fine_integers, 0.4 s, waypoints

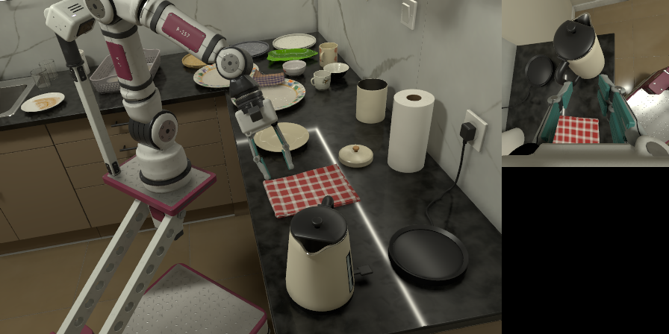R 233 -486 265, -19 -51 -84, -71 66 -24, 44. Camera -383 -950 816, 61 54 -58, 60 -79 -11
23252,-48557,26515,9901,-25050,5969,4420

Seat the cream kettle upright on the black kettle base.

26309,-55104,24267,5115,-28578,5302,4421
